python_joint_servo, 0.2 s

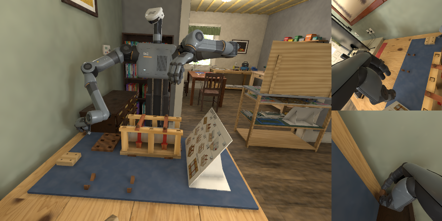R joints 42 57 -87 86 57 -104 130, 384 -436 792, -57 -14 -81, 0 -99 17, 5, tips 16 30 124, 25 60 125, 6 44 68, -13 41 61. L joints 68 86 -54 128 86 -58 27, 540 159 1191, 1 0 -100, -81 59 -1, 36, tips 17 -21 124, 26 -73 125, 6 -73 125, -15 -73 121. Torso joints 748. Base. Camera 1332 159 1322, -94 -5 -34, -7 100 5
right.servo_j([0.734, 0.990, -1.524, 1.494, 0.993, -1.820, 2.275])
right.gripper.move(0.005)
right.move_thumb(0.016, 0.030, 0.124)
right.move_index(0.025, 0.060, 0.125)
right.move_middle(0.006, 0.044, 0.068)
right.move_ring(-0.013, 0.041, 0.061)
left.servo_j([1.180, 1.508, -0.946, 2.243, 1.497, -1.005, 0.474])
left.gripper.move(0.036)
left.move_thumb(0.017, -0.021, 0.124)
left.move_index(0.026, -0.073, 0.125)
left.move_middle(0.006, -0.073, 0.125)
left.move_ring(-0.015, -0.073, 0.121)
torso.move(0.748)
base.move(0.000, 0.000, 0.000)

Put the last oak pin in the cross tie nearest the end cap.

right.servo_j([0.744, 1.039, -1.503, 1.568, 1.004, -1.858, 2.283])
right.gripper.move(0.000)
right.move_thumb(0.017, 0.035, 0.123)
right.move_index(0.025, 0.055, 0.124)
left.servo_j([1.179, 1.510, -0.946, 2.244, 1.497, -1.005, 0.474])
left.move_thumb(0.017, -0.020, 0.124)
left.move_index(0.025, -0.073, 0.125)
